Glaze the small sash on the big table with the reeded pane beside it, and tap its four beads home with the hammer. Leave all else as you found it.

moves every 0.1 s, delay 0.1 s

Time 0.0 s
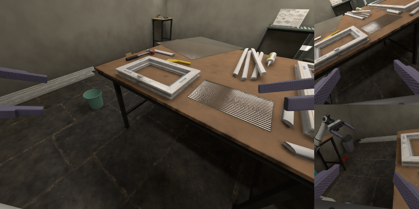C540 R563536305410534528540533586128e625564231 L420545320575546547545516412128e370567233 E515541

hold
R500498500 L500498500
R500494500e500494500 L500494500e500494500
R500489500e500488499 L500488500e500488499
R500483500e500482499 L500483500e500482499
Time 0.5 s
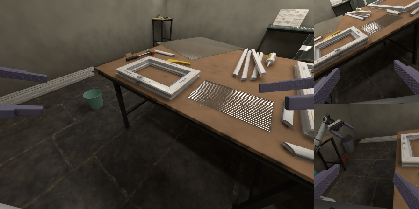C540 R563536305410534528540533586128e625564231 L420545320575546547545516412128e370567234 E515541

R500478500e500479501 L500479500e500479501
R500474500e500476503 L500474500e499477503
R500475500e500477502 L500474500e499477502
R500478500e500478500 L500478500e500478500
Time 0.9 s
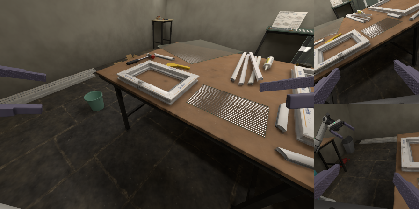C540 R563535305410534528540533586128e625564232 L420544320575546547545516412128e369566234 E515541

R500478500e500478500 L500479500e500478500
R500478500e500478500 L500479500e500479500
R500479500e500479500 L500478500e500479500
R500479500e500479500 L500479500e500479500
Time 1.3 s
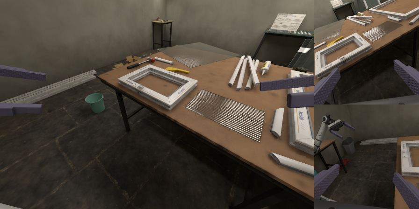C540 R563534305410534528540533586128e625565232 L420544320575546547545516412128e369567234 E515541

R500480500e500480499 L500480500e500480499
R500481500e500480499 L500481500e500480499
R500481500e500480499 L500481500e500480499
R500479500e500479500 L500479500e500480500
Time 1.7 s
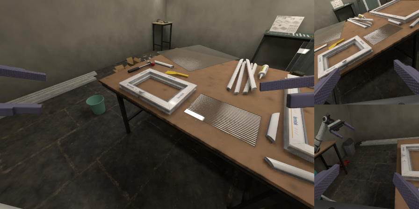C540 R563535305410534528540533586128e625565232 L420544320575546547545516412128e369567234 E515541

R500479500e500479500 L500479500e500479500
R500480500e500480500 L500480500e500480500
R500481500e500481500 L500481500e500481500
R500481500e500481500 L500481500e500481500
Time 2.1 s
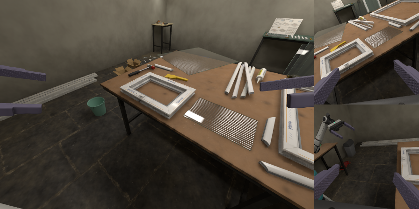C540 R563535305410534528540533586128e625563232 L420544320575546547545516412128e369566234 E515541

R500483500e500482499 L500483500e501482499
R500488500e499485497 L500488500e502485496
R500494500e499492498 L500494500
L500499500
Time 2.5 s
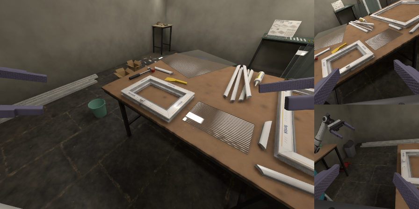C540 R563537305410534528540533586128e625565231 L420546320575546547545516412128e370567233 E515541

hold
hold
hold
R507511499500504498494
R514524499500508496482
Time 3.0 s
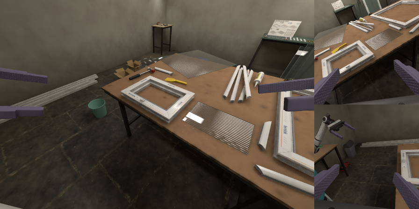C540 R565538305412535530542533585128e625565229 L420546320575546547545516412128e370567233 E515541

R522536497501512494500
R527545496501515493466
R529551495500517492500e497514449
R530552495499517491486e490519455
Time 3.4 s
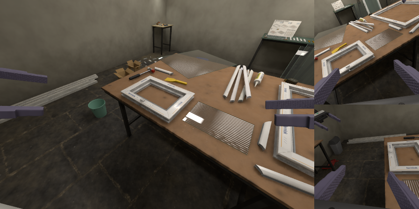C540 R574554304422542546559528576094e626569208 L420546320575546547545516412128e370567233 E515541

R531554495499517491500e486520458
R532555494498518491489e482520460
R533555494497518491500e479520464
R534555493496518491495e477518467
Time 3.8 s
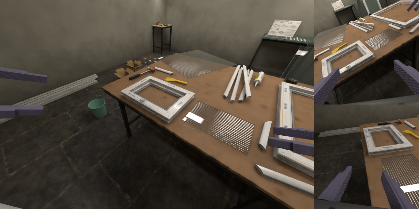C540 R589580301446553565583518553069e618579191 L420545320575546547545516412128e370567234 E515541

R534555493496518491500
R534554492495519491500
R534554492495519492500
R533554492495518492500
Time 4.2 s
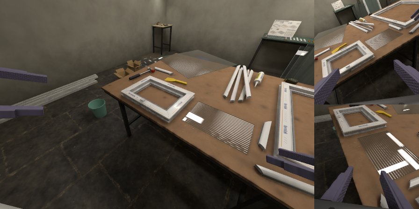C540 R603601298470562573595510531064e608585179 L420545320575546547545516412128e370567234 E515541

R532552491494517493500
R529547491494516494500
R523536493495513495500
R516525496497509496500
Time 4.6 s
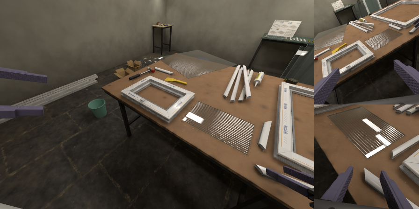C540 R617624295495570572600502504064e600589175 L420545320575546547545516412128e370567233 E515541

R508513498
R503505499499501499500
hold
hold
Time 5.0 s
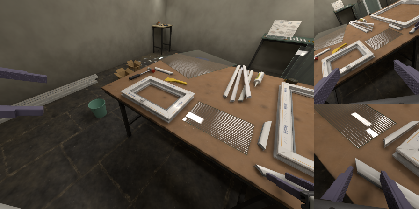C540 R619627294500571571600500501064e599590175 L420545320575546547545516412128e370567233 E515541

E499500
E485499
E459497
E425494
E393492
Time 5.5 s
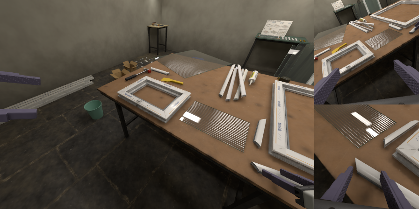C539 R612627305493571570599500510064e604590184 L412546311571546554554516417128e370567221 E509540

E371490
E361489
E366489
E385491
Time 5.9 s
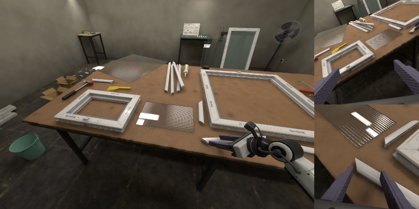C537 R556628352457571556580500560064e612591244 L382546253532546583589516457128e393568154 E478538

E416493
hold
hold
hold
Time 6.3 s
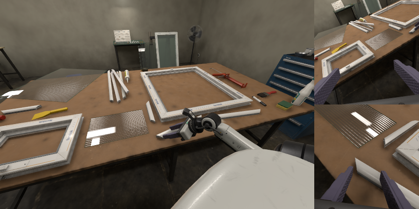C535 R510629363441571538554500584064e599592281 L380547211502546589598516490128e425568121 E458536

hold
hold
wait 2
R500490500
R500480500
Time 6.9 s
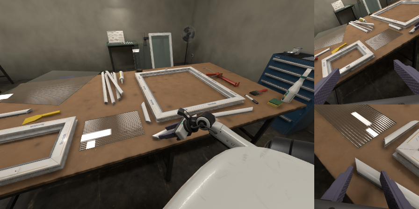C535 R509629363440571537553500585064e599592283 L381547209500546589598516491128e426568120 E457536

R500469499
R500464497
R500468488
R499478478
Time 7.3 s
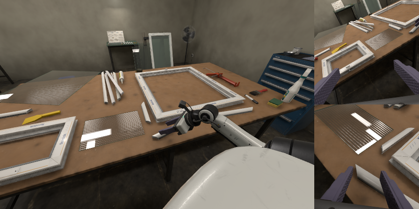C535 R509615362440571538553500585064e601589286 L381547209500546589598516491128e426568120 E457536

R499489477
R500497482
R500500490
hold
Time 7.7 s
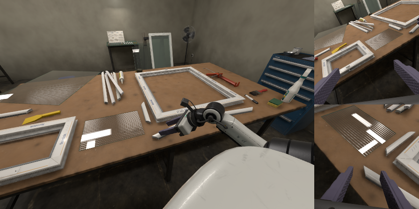C535 R508611353440571538553500585064e602589282 L381547209500546589598516491128e426568120 E457536

hold
hold
B503500506
B508500516
B514500528
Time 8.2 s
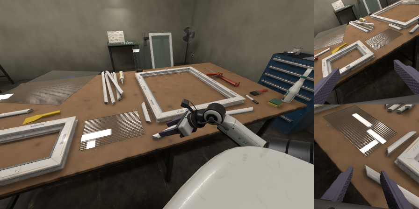C535 R508611353440571538553500585064e601589283 L381547209500546589598516491128e426569120 E457536

R498501501 L499500500 B519501539
B524501550
B528502558
R499500500 L500501500 B531502565
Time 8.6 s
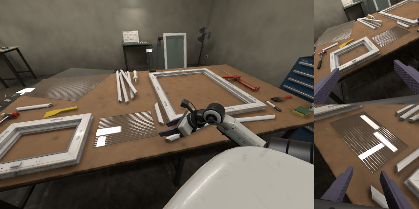C535 R508611353440571538553500585064e599589285 L381547209500546589598516491128e427569120 E457536

B534502571
L500500499 B536502575
B537503577
B537503577
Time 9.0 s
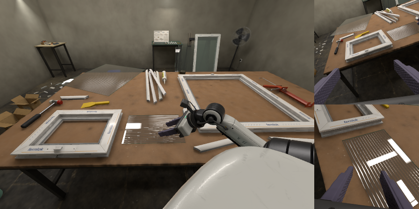C535 R508611353440571537553500585064e598589286 L381547209500546589598516491128e428569119 E457536

B537503576
B535502573
B532502568
B529502562
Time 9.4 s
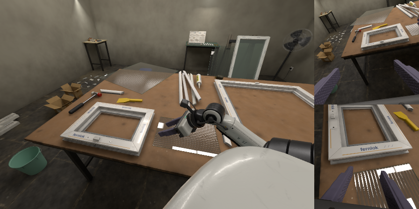C535 R508611353440571537553500585064e599589286 L381547209500546589598516491128e428569119 E457536

B526501554
B521501544
L500500501 B516501533
R501499499 B510500522
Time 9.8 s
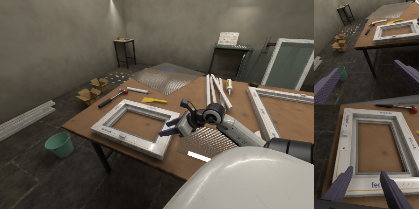C535 R508611353440571537553500585064e601589283 L381547209500546589598516491128e427569120 E457536

L500500500 B505500511
R502500500 L501500501 B499500502
B492500499
B484500500
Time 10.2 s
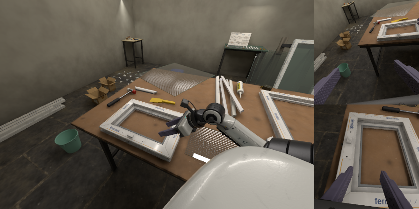C535 R508611353440571537553500585064e603589282 L381547209501546589598516491128e427568120 E457536

L501499499 B476500501
B469500500
B463500500
B457500501
